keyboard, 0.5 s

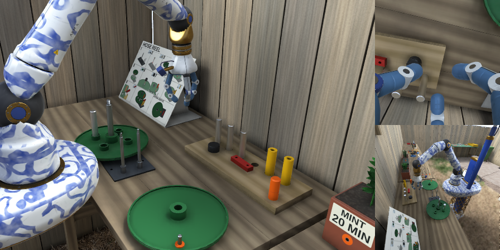R -3 399 1058, 6 100 2, -28 -1 96, 41, tips 0 -29 146, 24 14 147, -24 14 146. Base. Camera 613, 1 42 91, 100 -2 0

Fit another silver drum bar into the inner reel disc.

> d113 f31 s21 q4 j1
